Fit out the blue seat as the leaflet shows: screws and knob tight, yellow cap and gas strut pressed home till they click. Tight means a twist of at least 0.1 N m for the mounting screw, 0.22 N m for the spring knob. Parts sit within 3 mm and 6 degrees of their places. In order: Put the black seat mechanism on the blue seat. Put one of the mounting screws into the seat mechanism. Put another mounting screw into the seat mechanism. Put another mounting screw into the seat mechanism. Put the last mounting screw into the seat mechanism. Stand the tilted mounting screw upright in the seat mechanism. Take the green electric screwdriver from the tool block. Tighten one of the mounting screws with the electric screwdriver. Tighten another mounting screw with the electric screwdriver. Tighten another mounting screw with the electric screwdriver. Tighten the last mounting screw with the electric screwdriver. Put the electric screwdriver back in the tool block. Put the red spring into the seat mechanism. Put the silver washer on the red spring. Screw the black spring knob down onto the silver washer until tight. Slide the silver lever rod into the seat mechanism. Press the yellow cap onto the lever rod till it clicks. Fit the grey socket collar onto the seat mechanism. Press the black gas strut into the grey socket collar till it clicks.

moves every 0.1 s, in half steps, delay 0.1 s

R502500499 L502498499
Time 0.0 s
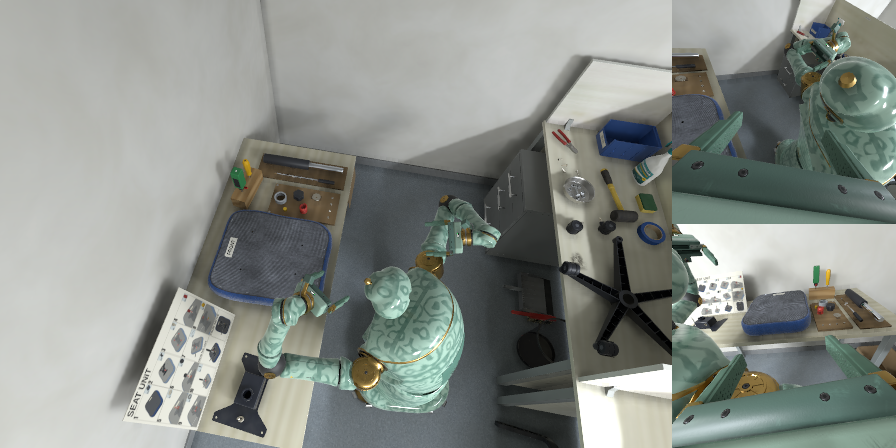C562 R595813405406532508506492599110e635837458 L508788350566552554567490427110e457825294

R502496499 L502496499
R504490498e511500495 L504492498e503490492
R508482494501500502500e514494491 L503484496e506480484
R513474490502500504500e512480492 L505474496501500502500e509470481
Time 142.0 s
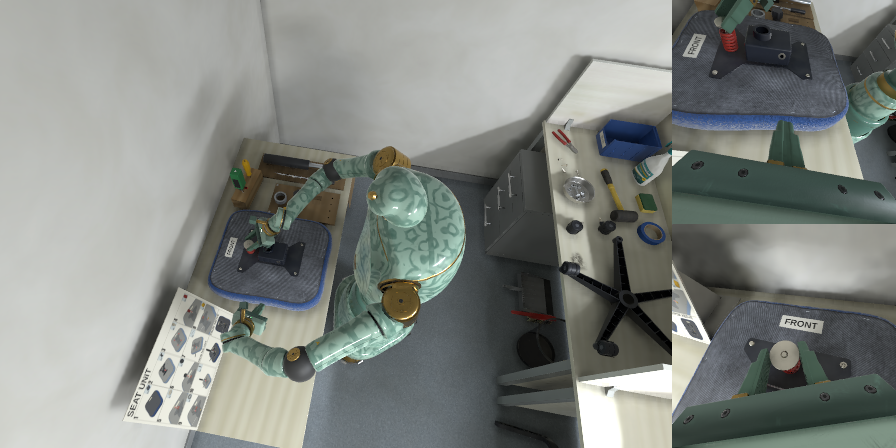C562 R422843408429568480472499596039e507801475 L442840346526568569594500465000e484762285

hold
hold
R500510500
R502518499
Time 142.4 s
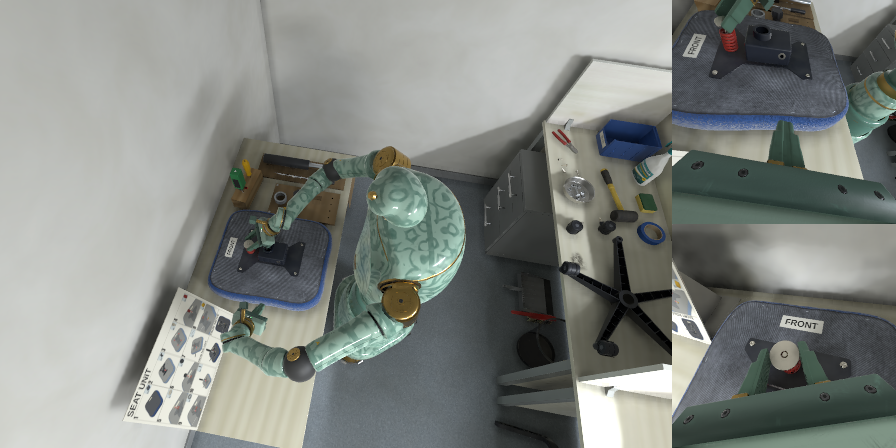C562 R422842408429568480472499596039e507801475 L442840346526568569594500465000e484762285

R502512499
R503504501500500500512
hold
hold
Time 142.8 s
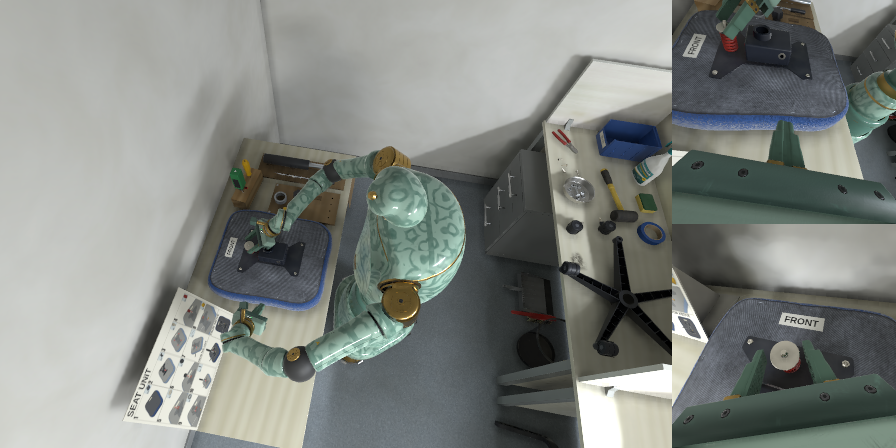C562 R422845408429568480472499596051e508802474 L442840346526568569594500465000e484762285

hold
R503496501
R510478502
R520462504
R525454506
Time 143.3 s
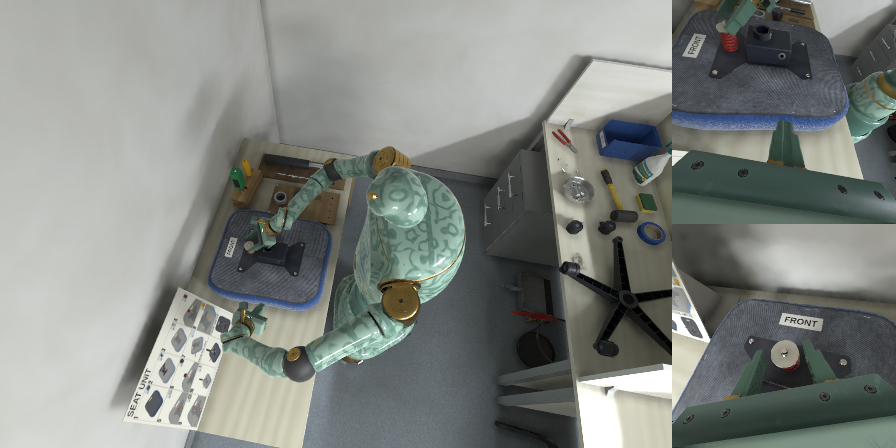C562 R424841408429568480472499596051e508801476 L442840346526568569594500465000e484762285

R526458514499502498524
R535476547500504487500
R547498582502506475500e526474561
R551506600501508469500e531466567
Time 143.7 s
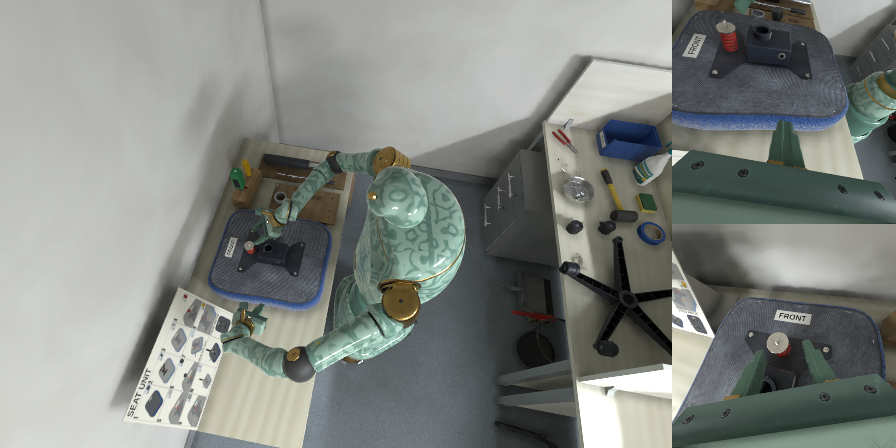C562 R432835419435574482474501597051e512797486 L442840346526568569594500465000e484762285

R554508601502508466500
R554506601503508468500
R552508602503508468500
R554506605504510467500
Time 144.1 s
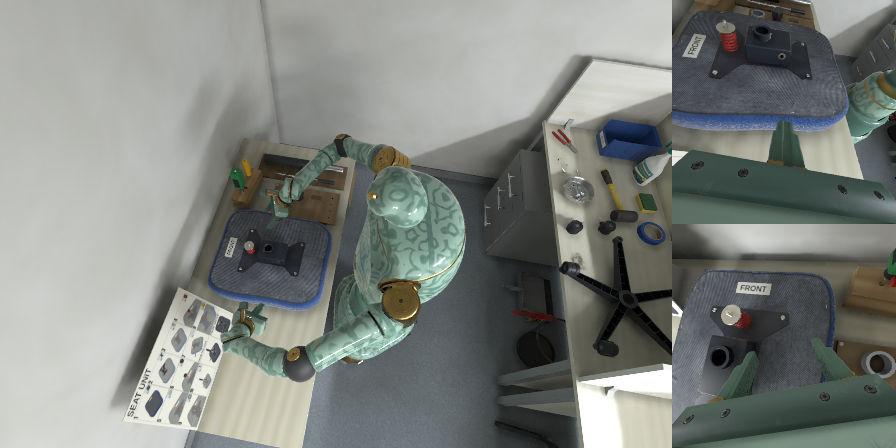C562 R442837438451586486480504598075e517790497 L442840346526568569594500465000e484762285

R555506603504510467500
R555506603504510467500
R555504603504510467500
R555504604507510468500
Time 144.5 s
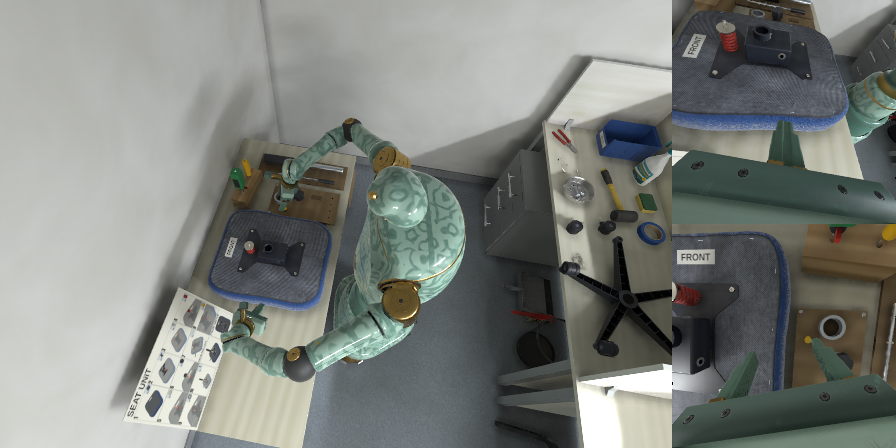C562 R455839463476597493489505599075e527776510 L442840346526568569594500465000e484762285

R553506603507510468500
R550516593506510471500
R544530581505510473500
R528556551505506482500
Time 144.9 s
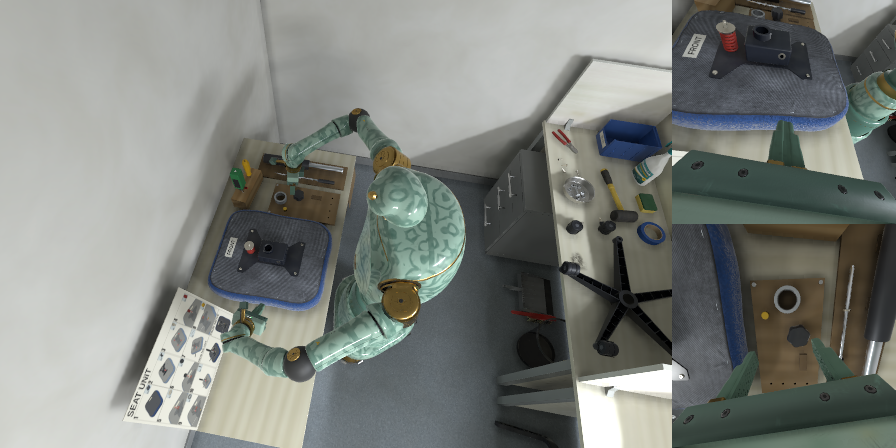C562 R465842482495600498497502600075e531771513 L442840346526568569594500465000e484762285

R510572522
R503550505
R500516500
hold
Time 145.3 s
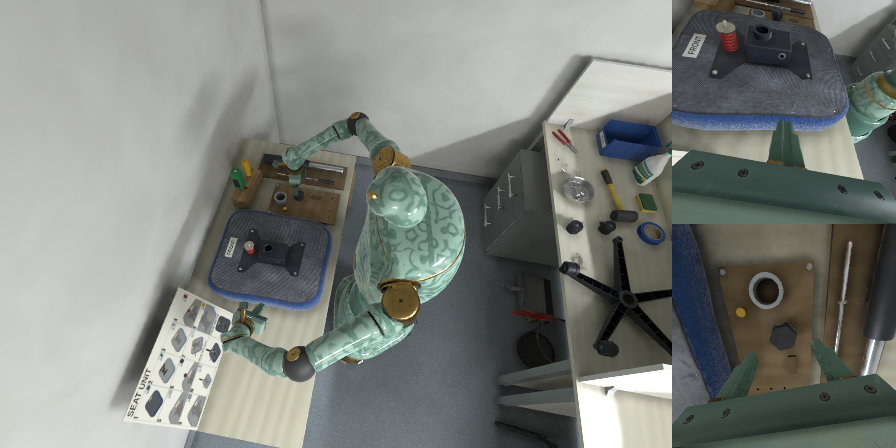C562 R467853486500600500498500600075e531775512 L442840346526568569594500465000e484762285

hold
R504534498
R505566497
R505566497
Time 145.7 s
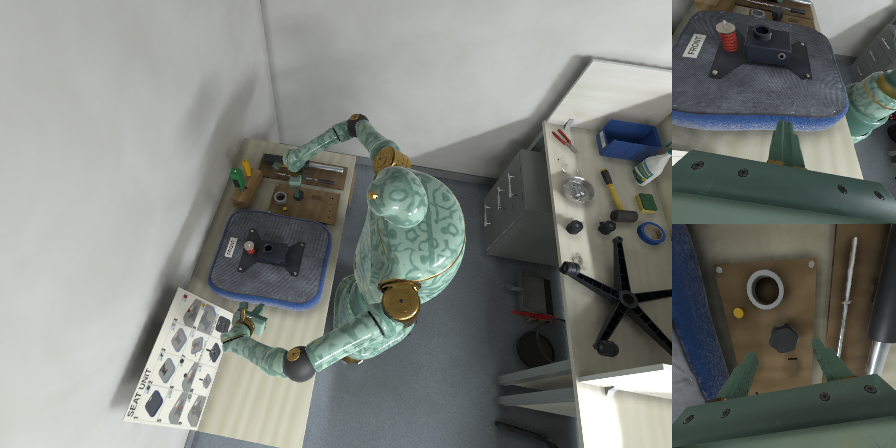C562 R468860486500600500498500600075e531778510 L442840346526568569594500465000e484762285

R506550499
R506544499
R504540498
R504524498
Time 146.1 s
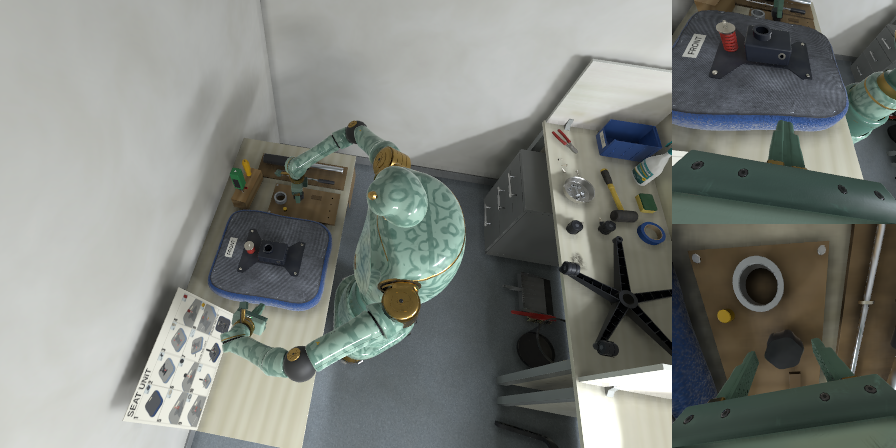C562 R469870486500600500498500600075e530782508 L442840346526568569594500465000e484762285

hold
R501498502
hold
R500498500498500501460
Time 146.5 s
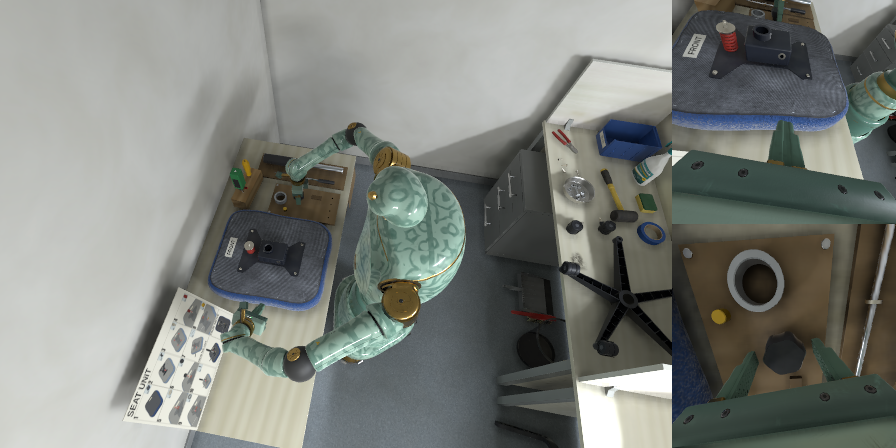C562 R469872486500600500498500600075e530784507 L442840346526568569594500465000e484762285

R500498500498500501460
R500500500501500502460
R500500500501500502490
R502500499500500500490
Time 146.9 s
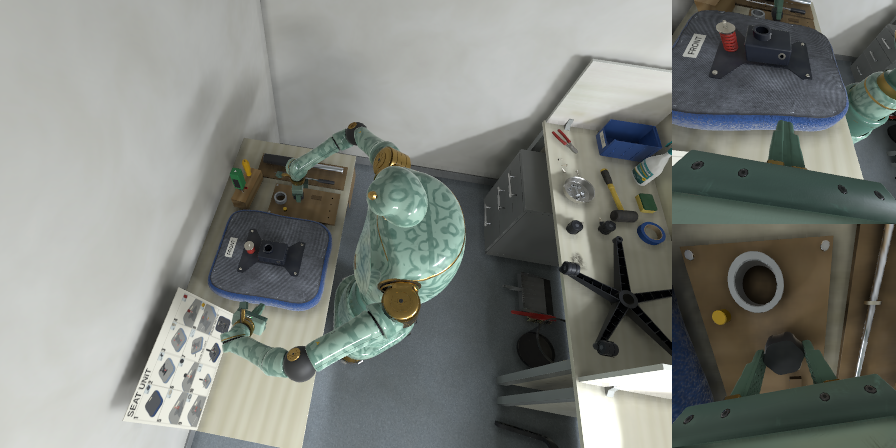C562 R469872486499600500498500600050e531784507 L442840346526568569594500465000e484762285

R502500499500500500490
hold
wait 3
R500470500
R497442495500498500500
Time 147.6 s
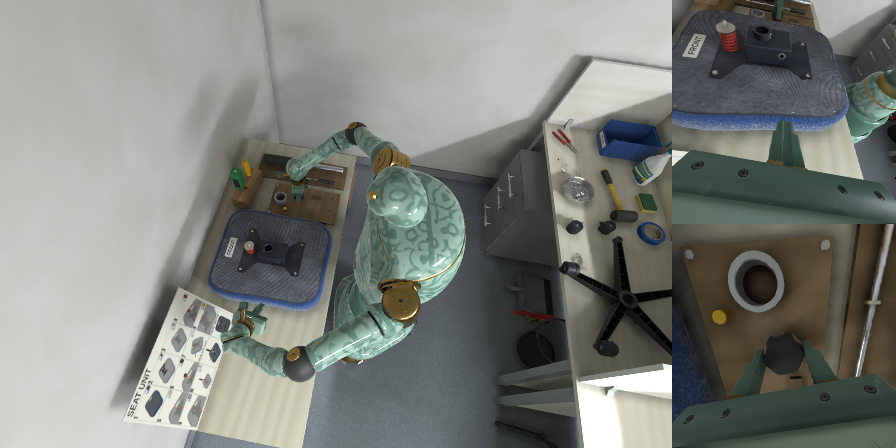C562 R469869486499600500498500600050e531782508 L442840346526568569594500465000e484762285

R481436469500490500500
R465444439499482498500
R454448425499480498500
R453454423500482500500
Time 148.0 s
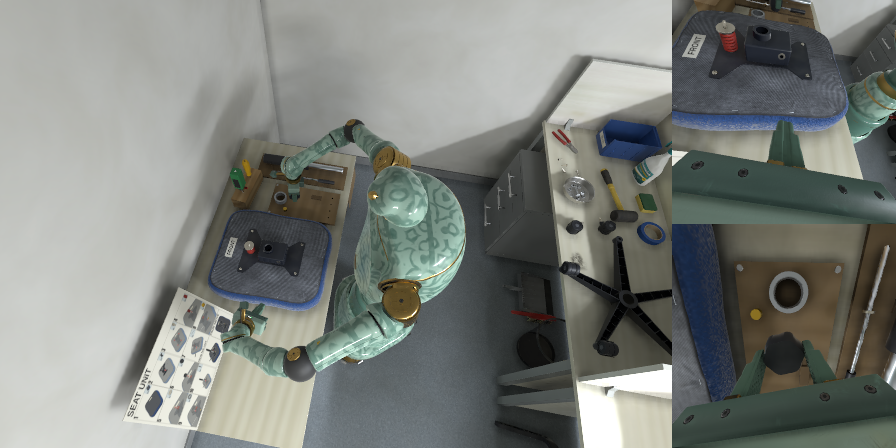C562 R464858477499600499489501599050e528781508 L442840346526568569594500465000e484762285

R453458418500478500500
R453460418500476500500
R451460419501476502500
R450464417500476500500
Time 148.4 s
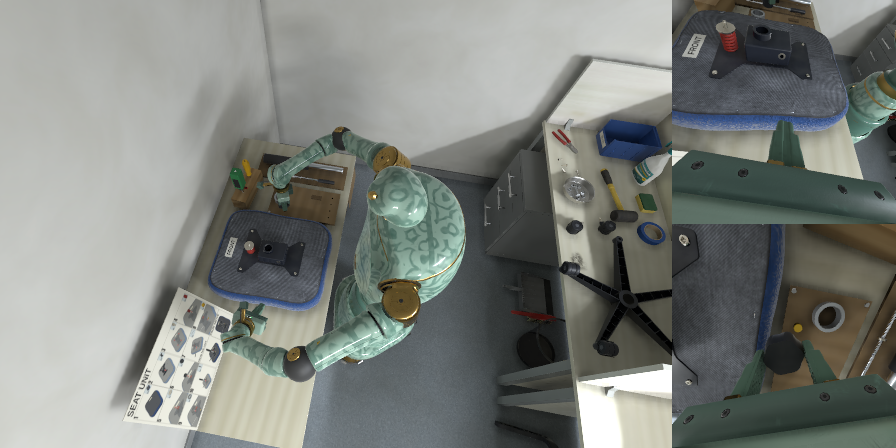C562 R452848457499600500470500596050e512783498 L442840346526568569594500465000e484762285

R450464417500478500500
R453464418499480503500
R453464418499478503500
R453464418500478500500
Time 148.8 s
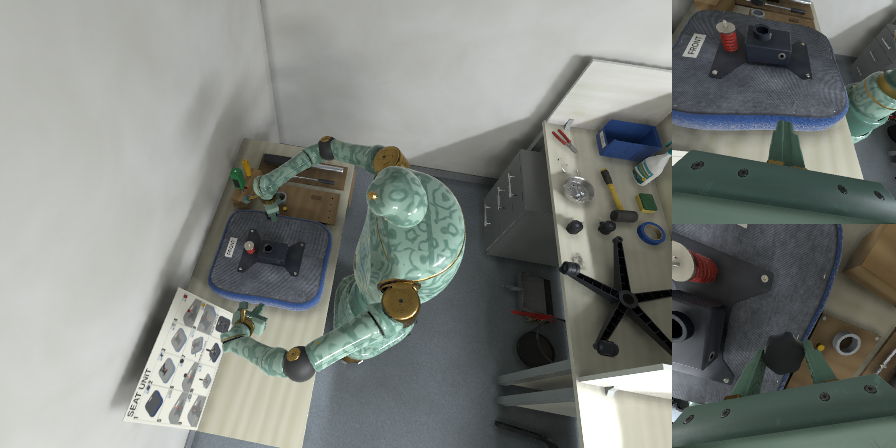C562 R442841441499600499457500590050e502783488 L442840346526568569594500465000e484762285

R453464418500478500500
R453466418501478502500
R450468417499476503500
R454474420498476501500
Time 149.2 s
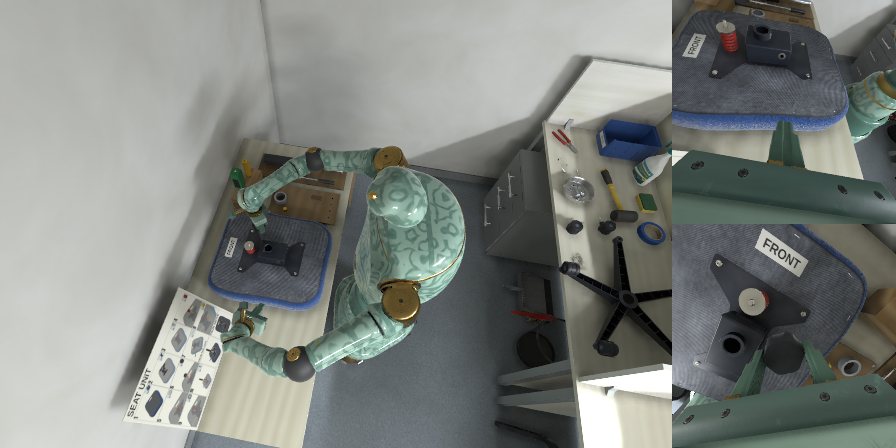C562 R430833421499600500440500580050e487779467 L442840346526568569594500465000e484762285

R459498431498480501500
R468520446501488502500
R484518470501494502500
R496506491
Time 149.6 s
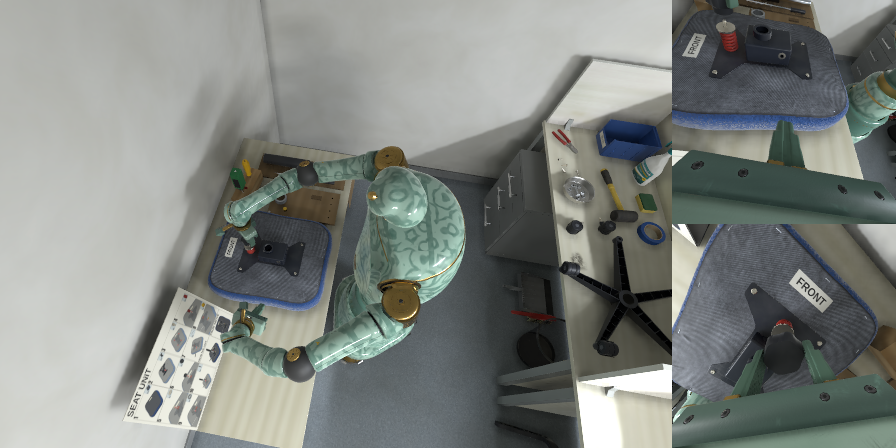C562 R423834409499600500431500573050e483778451 L442840346526568569594500465000e484762285

R501502502
hold
hold
hold
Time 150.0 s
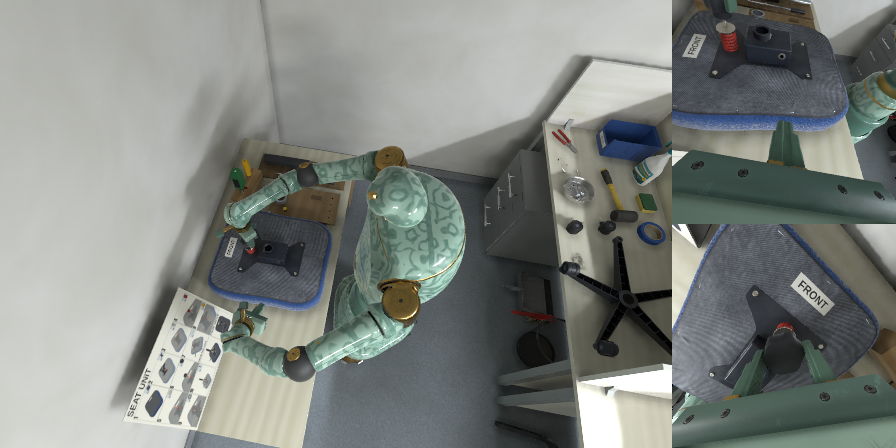C562 R423835409499600500431500573050e483778451 L442840346526568569594500465000e484762285

R501506502
R499512503
R499512503
R500510500
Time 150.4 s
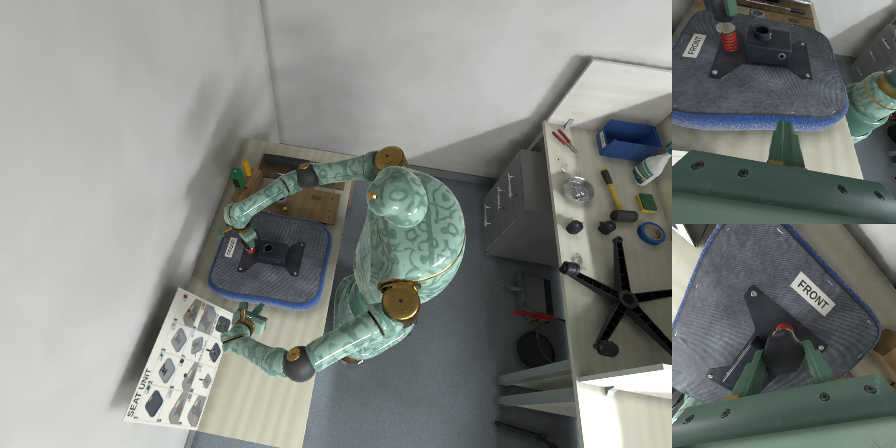C562 R423837409499600500431500573050e483779451 L442840346526568569594500465000e484762285

R502510499
R503510501
R501510502
R500512500
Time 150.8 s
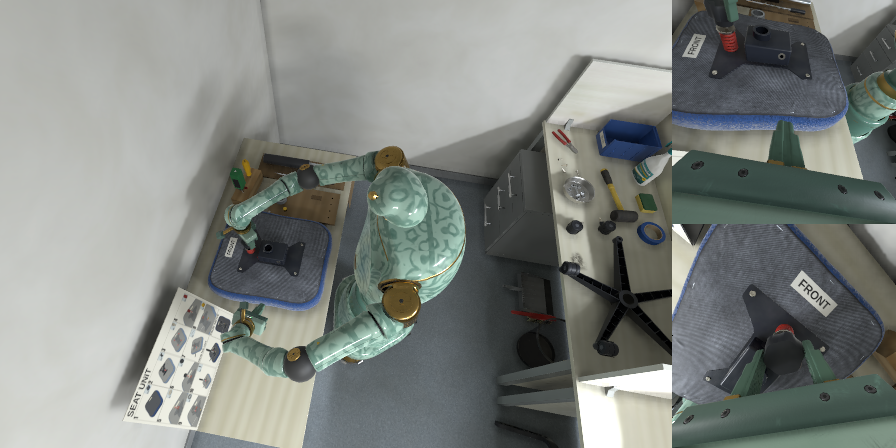C562 R423839409499600500431500573050e484780450 L442840346526568569594500465000e484762285

hold
hold
hold
R500504500498550501507
R500504500498600501500
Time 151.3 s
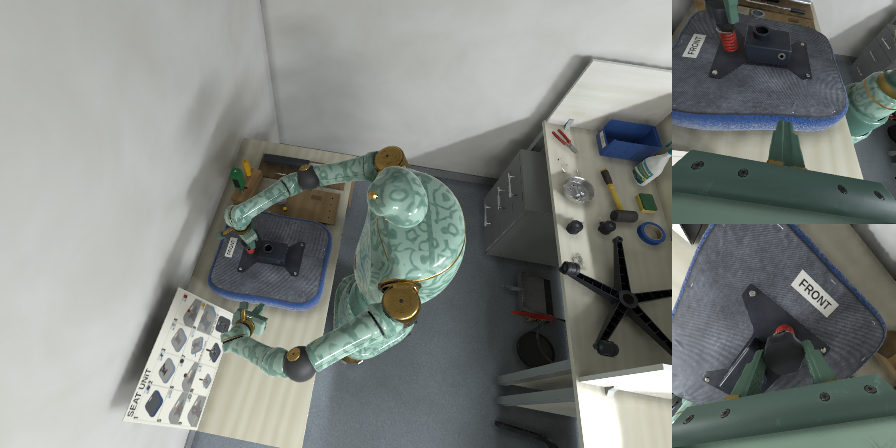C562 R423839409499600499435500576050e484780450 L442840346526568569594500465000e484762285

R500504500500616500500
R498504501499618498500
R499504503497620499500
R499504503497620499500
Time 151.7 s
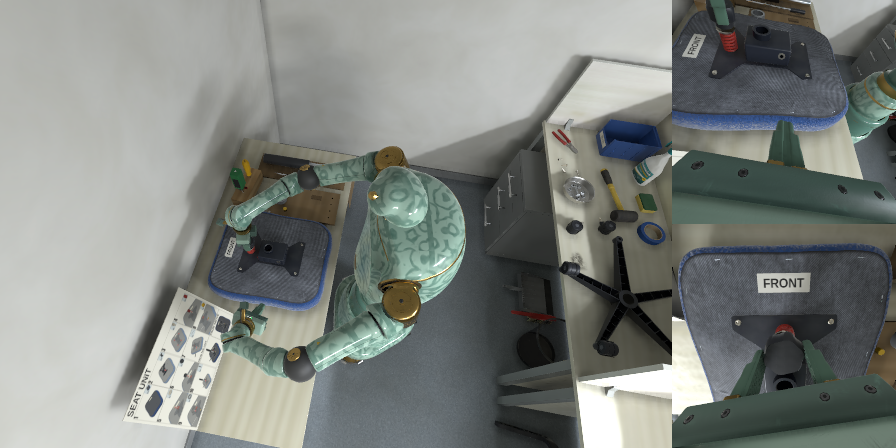C562 R423839409499600500505500600051e484780450 L442840346526568569594500465000e484762285

R499504503497618499500
R499504503497618499500
R499504503497618499500
R500504504497618499500e496494506
